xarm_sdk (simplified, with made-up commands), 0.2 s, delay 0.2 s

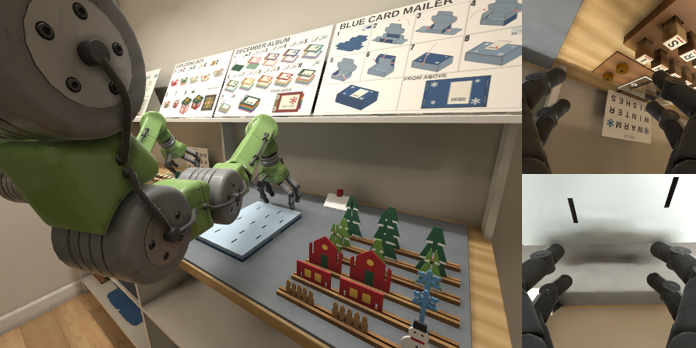R 657 -23 45, 35 -1 -94, 0 100 0, 85, tips 19 -52 146, 18 49 147, -18 50 147, -18 -50 147. L 609 424 115, 58 25 -77, -52 84 -12, 85, tips 18 50 147, 18 -51 146, -18 -51 146, -18 51 146. Base. Camera 35 -446 348, 75 61 -27, 62 -78 -5
right.set_servo_cartesian([657.2, -23.1, 44.7, -179.7, 20.6, -180.0])
right.set_gripper_position(574)
right.move_thumb(19.0, -51.8, 146.3)
right.move_index(18.4, 49.4, 146.6)
right.move_middle(-18.4, 49.9, 146.6)
right.move_ring(-18.4, -49.9, 146.5)
left.set_servo_cartesian([609.2, 423.6, 114.5, -171.3, 38.8, -142.7])
left.set_gripper_position(573)
left.move_thumb(18.2, 50.3, 146.8)
left.move_index(18.4, -50.8, 146.4)
left.move_middle(-18.4, -50.8, 146.4)
left.move_ring(-18.4, 50.7, 146.4)
base.move(0.0, 0.0, 0.0)

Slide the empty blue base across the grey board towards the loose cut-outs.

right.set_servo_cartesian([602.7, -25.5, 66.9, -179.3, 17.8, -173.7])
right.set_gripper_position(389)
right.move_thumb(18.8, -37.8, 146.3)
right.move_index(18.4, 35.0, 146.7)
right.move_middle(-18.4, 34.7, 146.5)
right.move_ring(-18.4, -34.7, 146.5)
left.set_servo_cartesian([608.5, 423.7, 115.2, -171.3, 38.8, -142.9])
left.set_gripper_position(570)
left.move_thumb(18.0, 49.5, 146.5)
left.move_index(18.4, -50.7, 146.1)
left.move_middle(-18.4, -50.7, 146.1)
left.move_ring(-18.4, 50.7, 146.1)
base.move(-0.2, 0.0, 0.0)
